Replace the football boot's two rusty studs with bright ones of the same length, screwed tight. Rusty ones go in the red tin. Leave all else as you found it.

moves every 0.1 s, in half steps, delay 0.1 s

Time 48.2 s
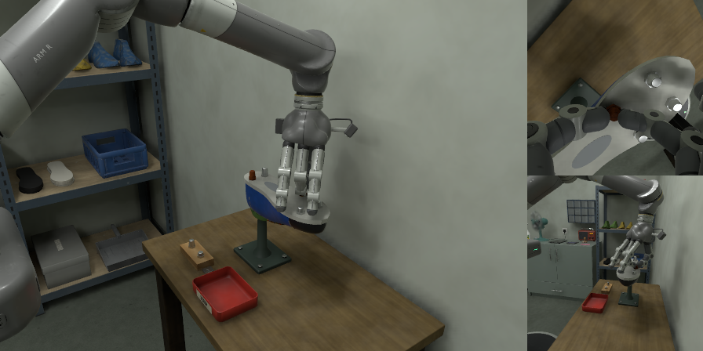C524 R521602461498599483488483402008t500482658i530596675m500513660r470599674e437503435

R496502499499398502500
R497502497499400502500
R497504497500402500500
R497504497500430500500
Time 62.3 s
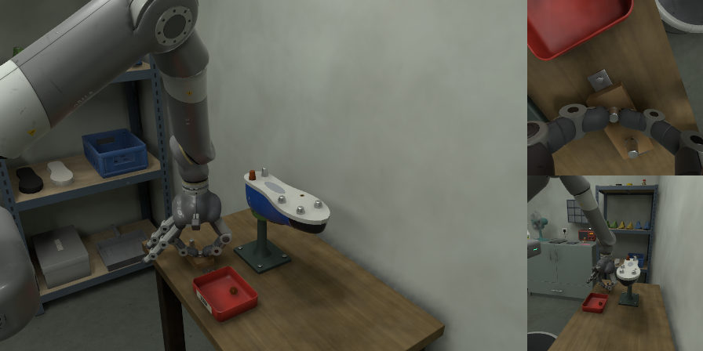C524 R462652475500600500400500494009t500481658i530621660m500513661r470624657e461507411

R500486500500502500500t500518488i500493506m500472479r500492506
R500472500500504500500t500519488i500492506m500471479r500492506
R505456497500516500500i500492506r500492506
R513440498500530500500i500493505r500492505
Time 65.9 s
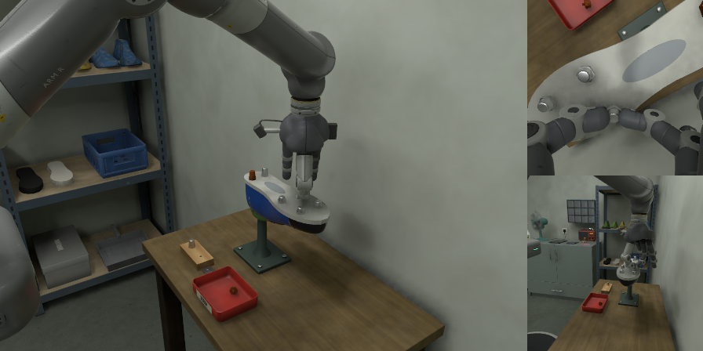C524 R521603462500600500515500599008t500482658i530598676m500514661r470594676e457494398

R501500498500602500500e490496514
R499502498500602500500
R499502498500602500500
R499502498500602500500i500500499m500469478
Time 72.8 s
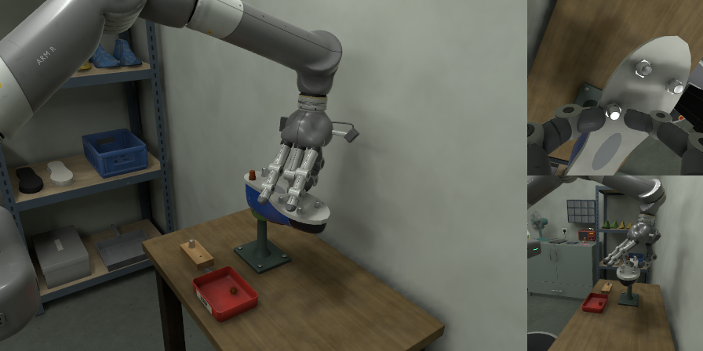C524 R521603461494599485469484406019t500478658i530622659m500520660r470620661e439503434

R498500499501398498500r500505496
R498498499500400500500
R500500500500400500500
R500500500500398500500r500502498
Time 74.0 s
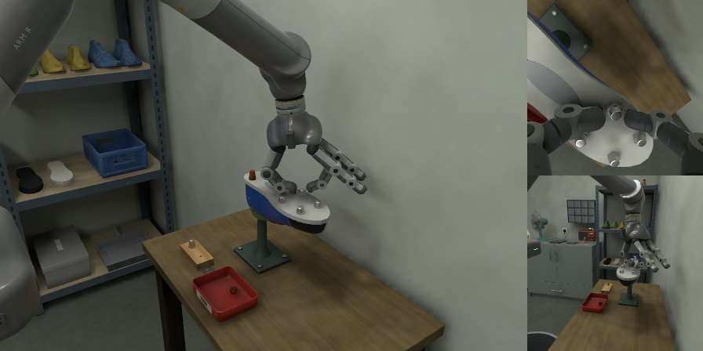C524 R521602462516599497597484483019t500478658i530625657m500520660r470623659e437487416

Rt500505500m500495500
R500502500
Rt500504500m500495500
Rt500504500m500499500
Rm500501500
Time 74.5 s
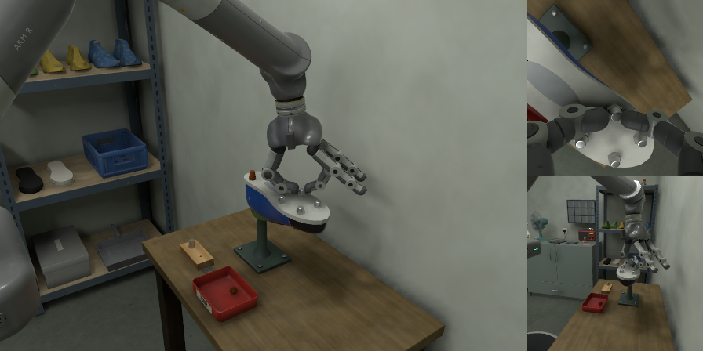C524 R521602462516599497597484482010t500483658i530625657m500516660r470622659e437487416

Rt500501498i500499501m500495497r500502498
Rt500507495i500494505m500483491r500499501
R500500500500508500500t500514490i500493506m500474483r500495504
R498500499500546500500t500516490i500492506m500473482r500492506
R498502499498588499500t500518489i500492506m500472481r500491507
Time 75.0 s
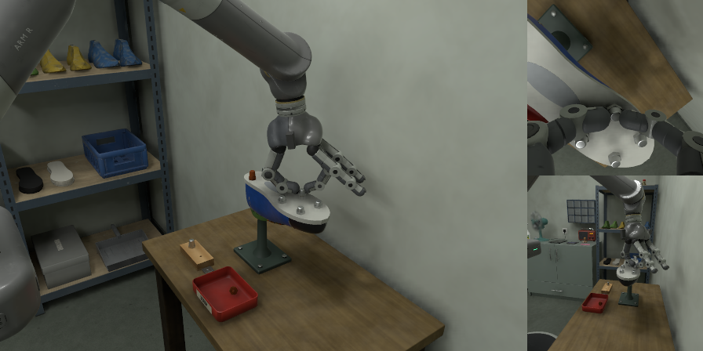C524 R521603462516599496596484476008t500483658i530619662m500514660r470618662e436488419

R500502500498606499500i500492506r500492506
R501502498498610499500i500492505m500471481r500492505
R501502498501610498500i500492505r500495503
R499502498499610498500i500492505r500496503
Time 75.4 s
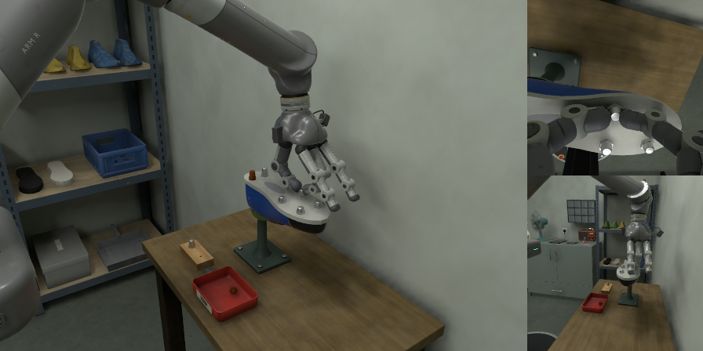C524 R521602462508599486549484415008t500483658i530609669m500514660r470608670e436496429

R499504498498610499500t500518488i500492505r500494503e515538527
R499504498500610500500i500492504r500496502
R499504498500610500500
R499504498500610500500i500496502r500497501
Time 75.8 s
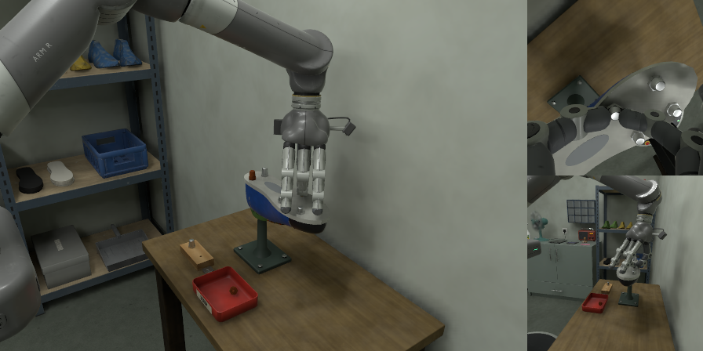C524 R521602462495599485470484406008t500483659i530599675m500514661r470602673e439503434

R497504497499610502500i500496501r500496502
R497504497498610501500i500497501r500496502
R497504497498610501500r500496502
R497504497500602500500
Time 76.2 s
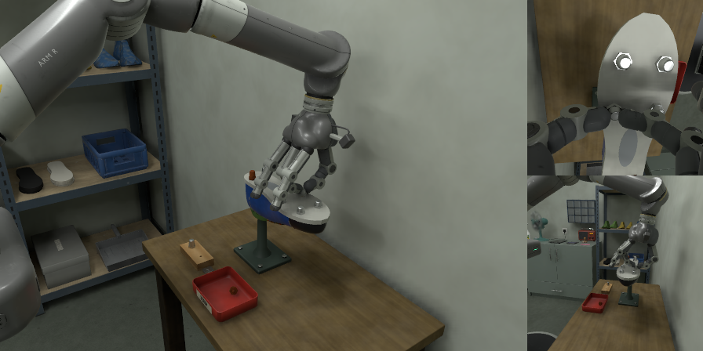C524 R521602462485599493410484460008t500483659i530595676m500514661r470599675e441508437

R496504499500564500500
hold
Rt500518487r500498500
hold
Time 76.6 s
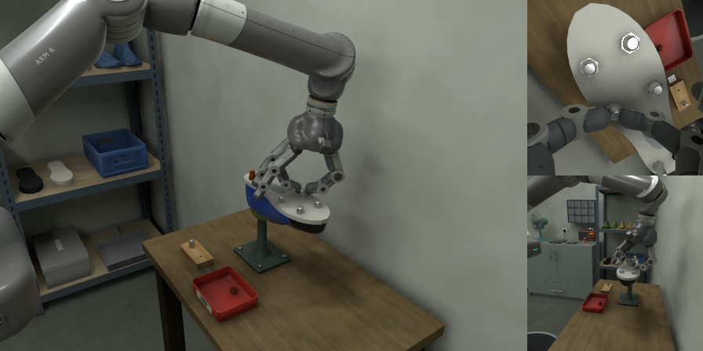C524 R521602462484599500401484497008t500483658i530595676m500514661r470595676e440508437

Rt500514491m500478486r500499500
R496504499499500502500t500505497m500492496r500501500
Rt500499500m500501500r500502500
Rt500498500m500502500
R498504499500494500500t500497500m500504500
R498502499500456500500t500496500m500505500
R498498499500416500500t500496500i500514493m500505500r500513492
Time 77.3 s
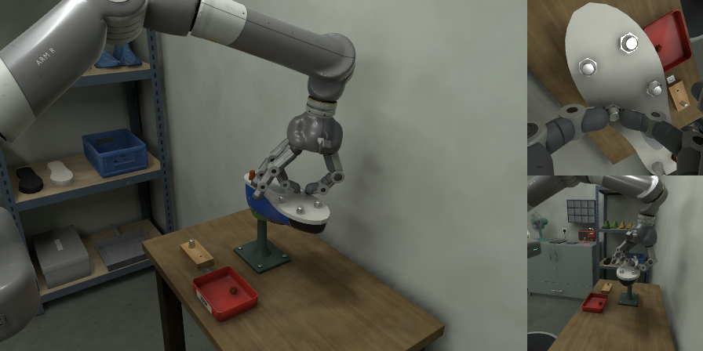C524 R521603462484599499401484495012t500480658i530595676m500515660r470597676e440508438

R500498500500400500500i500517491m500503500r500517490
R502498501500398500500t500500499i500517490r500516490
R500500500500398500500i500516489r500515489
R498500499500398500500i500513490r500512491
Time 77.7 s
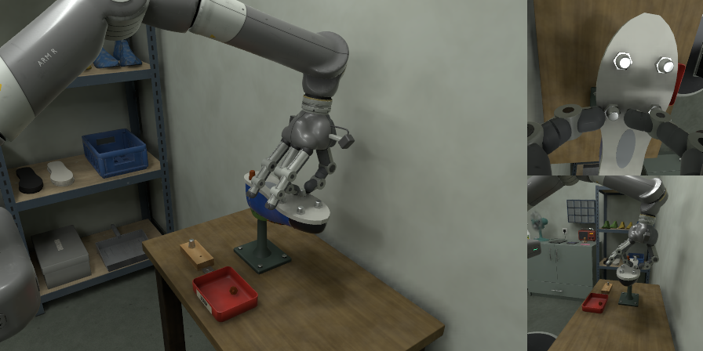C524 R521603461489599488435484426019t500477658i530613666m500520660r470613666e440505435

R498500499500398500500i500509493r500509493
R499500502500400500500
R499498502500400500500i500502498r500501499
R498498499500400500500
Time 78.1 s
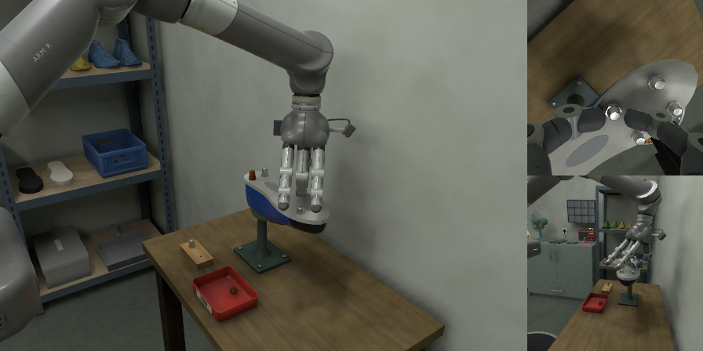C524 R521603461499599483497483401019t500478657i530624658m500520660r470624657e438500432

R499500498500398500500
R501500498500398500500r500502498
R500498500500400500500
R498498499502400501500
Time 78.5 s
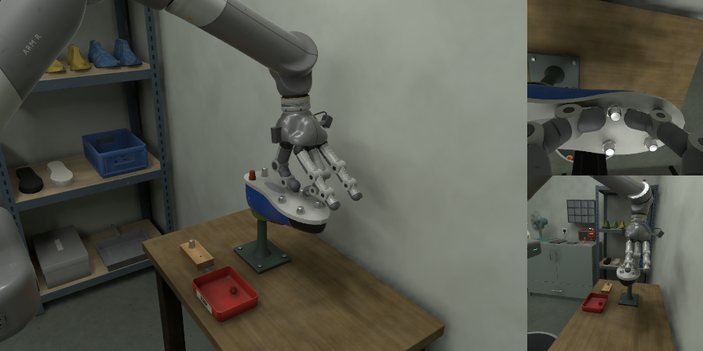C524 R521603461512599489574483435019t500478657i530624657m500520660r470623659e436491423

R499500498502400501500
R501500498500406500500
R500498500500442500500
hold
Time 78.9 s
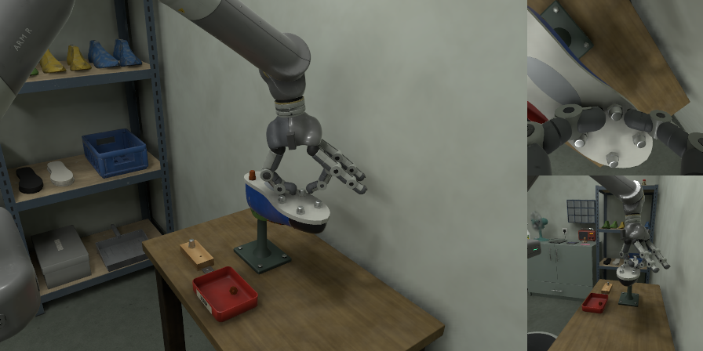C524 R521603461517599499599483500019t500478657i530624657m500520660r470623659e437487414

R500500500502498501500
hold
R501500498
R500500500500502500500t500504501m500495500r500502498
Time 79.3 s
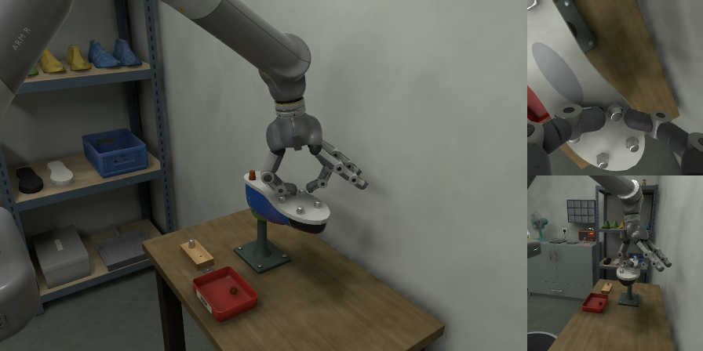C524 R521603461517599501599483503019t500478657i530624657m500520660r470623659e437486414

Rt500505501
Rm500494499
Rt500504500m500499500
Rt500504500
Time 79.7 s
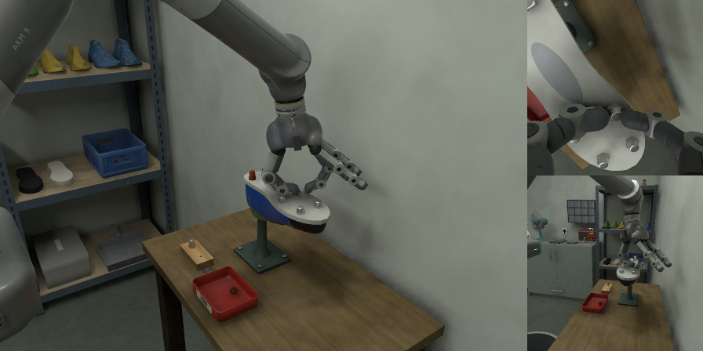C524 R521603461517599500599483503011t500482658i530624657m500516661r470622659e437486414

Rt500502498m500494497r500502498
R500500500t500508494i500494505m500483490r500499501
Rt500514490i500493506m500473483r500496504
R500500500500508500500t500517489i500492506m500472481r500493506
R500500500500544500500t500518488i500492506m500471480r500492506
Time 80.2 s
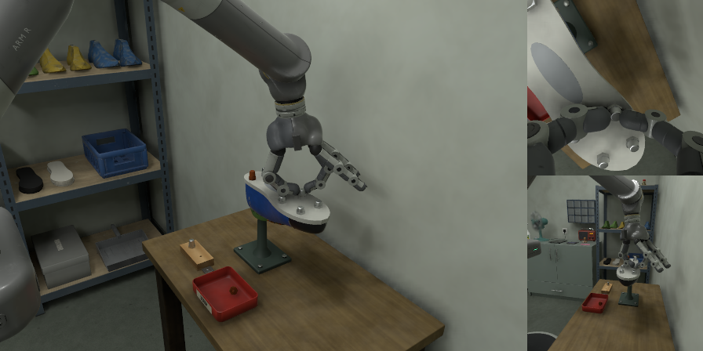C524 R521603461516599500599484500008t500483658i530618663m500514660r470618663e437487414

R500502500500584500500i500492506r500492506
R500502500498602499500i500492505m500471480r500493505e493524546
R500502500498606499500i500492505r500494504
R500502500501610498500i500492505
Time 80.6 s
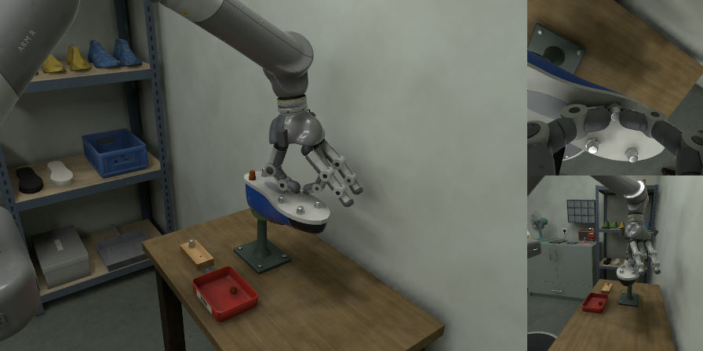C524 R521603462512599489575484435008t500483659i530608669m500514661r470609670e436492423

R500502500501610498500i500492505r500497502
R501502498498608499500i500492504r500497502
R499502498498608499500t500519487i500493503
R499502498498608499500
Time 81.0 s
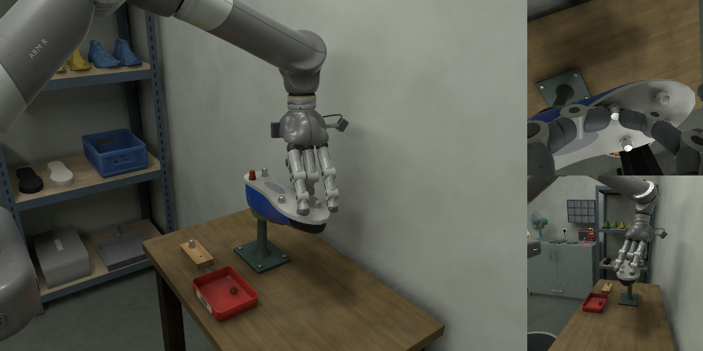C524 R521603462502599484512484402008t500483659i530599674m500514661r470605672e437498430

R499502498500608500500i500496502
R499502498500608500500
R499502498498610499500
R497502497498608499500
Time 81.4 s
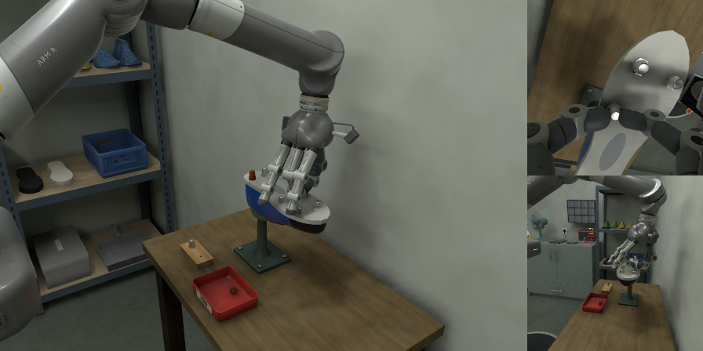C524 R521602462489599488435484426008t500483659i530595676m500514661r470605672e440505435

R497502497500602500500
R497502497500568500500
hold
R496502499499502502500
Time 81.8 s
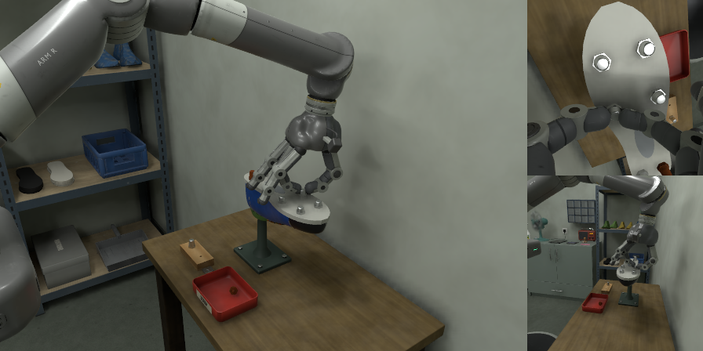C524 R521603462485599496404484477008t500483659i530594677m500514661r470605672e440508437

hold
hold
R496502499500500500500t500516490m500476484
Rt500506497m500490495
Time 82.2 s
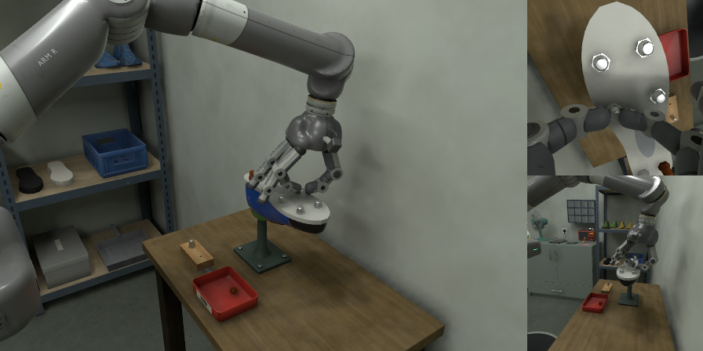C524 R521602462485599496404484477008t500483659i530594677m500514661r470605672e440508437

Rt500499500m500501500
R496502499499490502500t500498500m500502500
R496502499499450502500t500497500m500504500
R498502499500406500500t500496500m500505500
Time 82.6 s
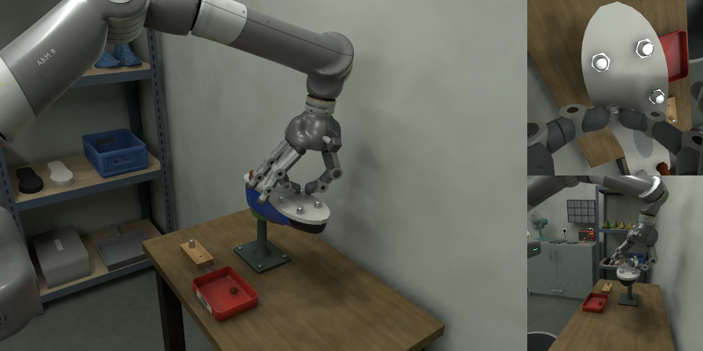C524 R521603461485599495406484470011t500481659i530594677m500515661r470605672e440508437

R500500500500386500500t500496499i500514493m500505500r500509494
R498498499500384500500i500520489r500510493
R498500499500386500500t500499499i500523486m500501499r500510493
R499500502500386500500t500501499i500515489r500509493
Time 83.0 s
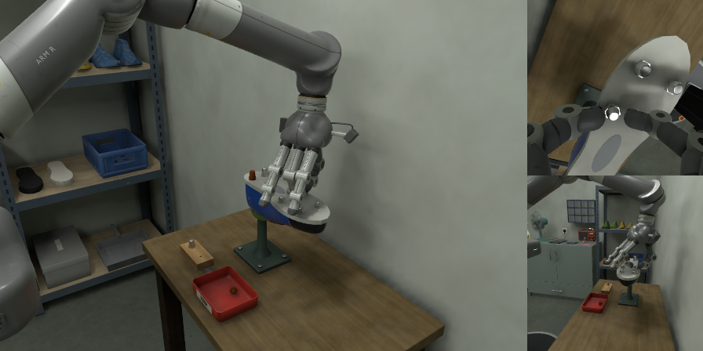C524 R521603461494599485461484410020t500477658i530610669m500520661r470612667e439504435

R500500500500386500500t500501500i500510492r500509493e490462470
R498500499500386500500i500506495
R499498498500388500500r500505496
R498498499500388500500i500502498r500504497
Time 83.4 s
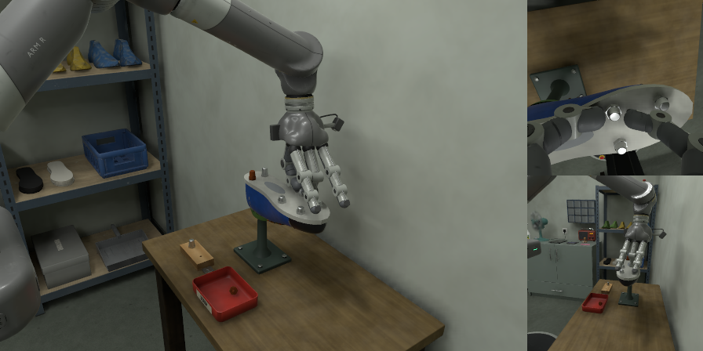C524 R521603461509599486554483417019t500478658i530624658m500520660r470622659e436494427

R500498500500390500500
R500498500500392500500
R498500499502396501500
R499500498502400501500
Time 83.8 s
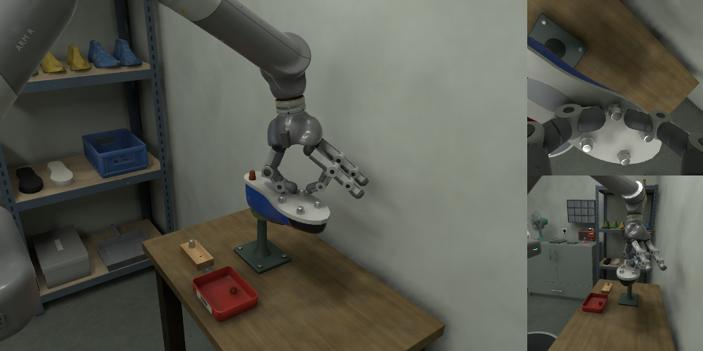C524 R521603462517599497597483485019t500478658i530625657m500520660r470624657e437487416

R501498498500428500500
R502498501500468500500
hold
R500502500
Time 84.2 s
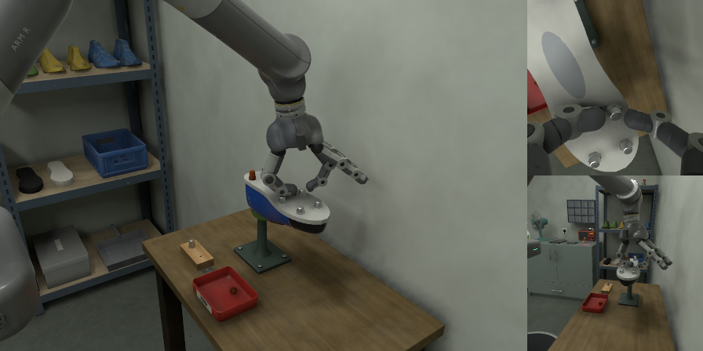C524 R521603462517599503597483518019t500478658i530625657m500520660r470624657e438486411

hold
hold
Rt500505500m500495500
R499500498499502502500
Rt500505500m500495500
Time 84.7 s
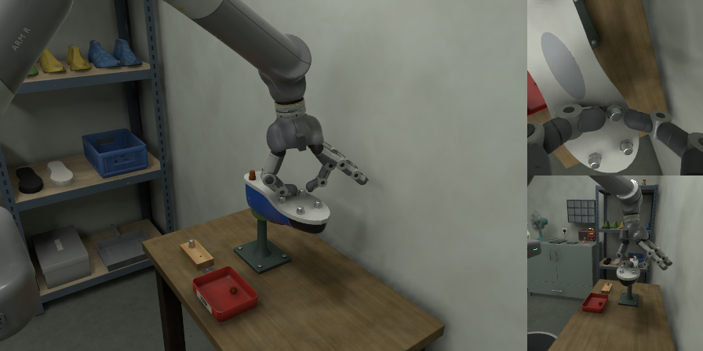C524 R521603462517599503597483517014t500480658i530625657m500517660r470624657e439486412

R500500500t500504500m500499500
Rt500503500m500501500
Rt500501498i500499501m500495497
Rt500507495i500494505m500483491r500494505
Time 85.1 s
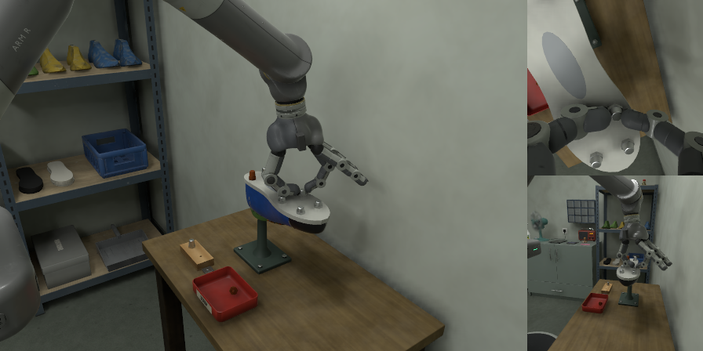C524 R521603461516599502597484516010t500483658i530625657m500516660r470624657e439486412

R502500501500506500500t500514490i500493506m500474483r500493506
R500500500500540500500t500517489i500492506m500472482r500492506
R500502500501578498500t500518488i500492506m500472481r500492506
R500502500501598498500i500492506m500471481r500492506
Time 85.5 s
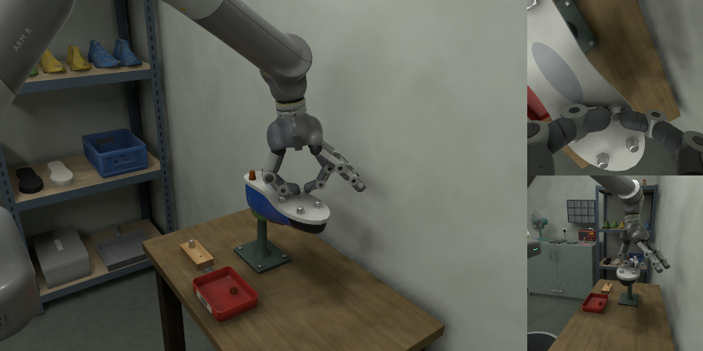C524 R521603462516599498598484486008t500483658i530615664m500515660r470615664e437487416

R500502500500604500500i500492505r500492505
R500502500498606499500i500492505r500492505
R501502498498606499500i500492505r500492505
R501502498500606500500i500492505r500492505
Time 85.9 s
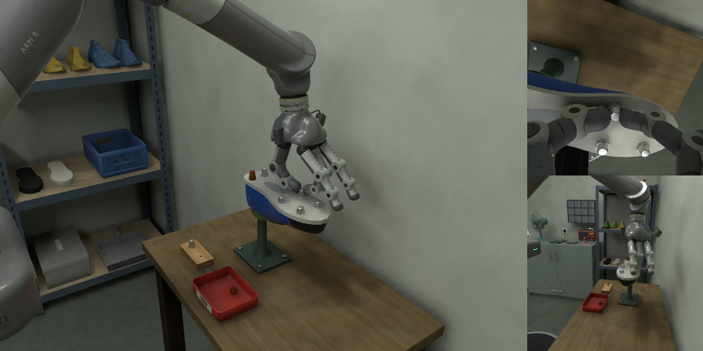C524 R521603462509599487558484420008t500483658i530606671m500514660r470606671e436494427

R499504498500606500500i500492504r500492504
R499504498498606499500i500494503r500493503
R499504498498608499500i500495502r500495502
R499504498500606500500e518530516
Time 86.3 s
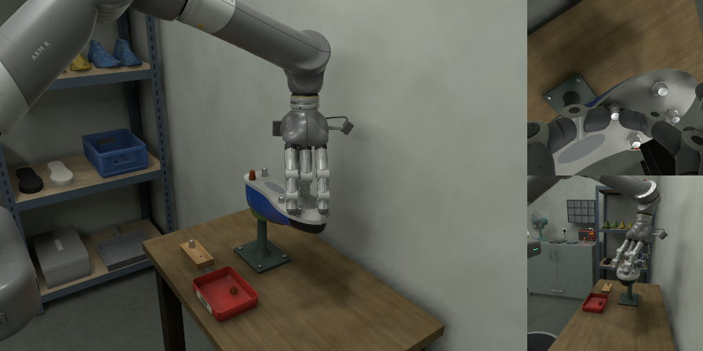C524 R521603462497599484481484403008t500483659i530597675m500514660r470597675e438502434

R499504498500606500500
R497504497499606502500
R497504497498604501500
R497504497499570502500i500499501r500498501
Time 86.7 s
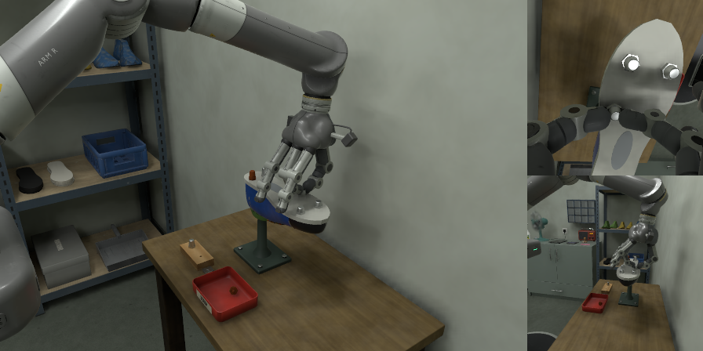C524 R521603462487599490422484439008t500483659i530596676m500514660r470596675e441506435

R497502497499528502500
hold
hold
R496504499500498500500t500512493m500482490
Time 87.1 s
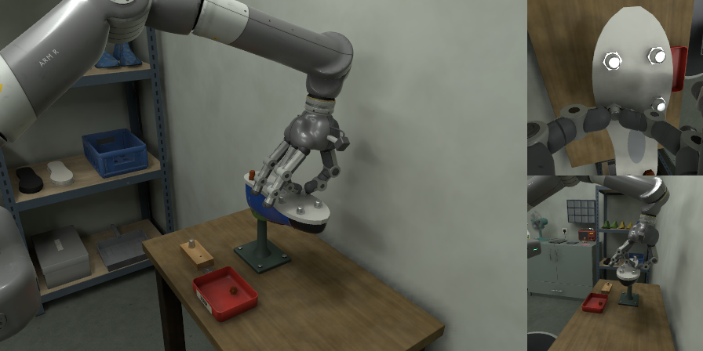C524 R521603462485599493411483458008t500483659i530595676m500514661r470595676e441507436

Rt500502499m500497499
Rt500499500m500501500
R496504499499492502500t500497500m500503500
R496502499499452502500t500496500m500504500
